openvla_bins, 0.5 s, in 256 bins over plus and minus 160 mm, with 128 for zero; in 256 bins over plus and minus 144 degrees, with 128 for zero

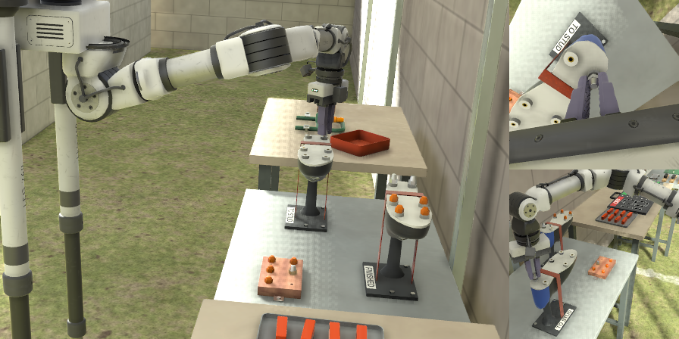R 173 -99 1788, -5 95 32, 64 -22 74, 13. Base. Camera 1390, 5 -94 -32

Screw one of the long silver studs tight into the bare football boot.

128 127 128 126 165 141 1 128 128 128
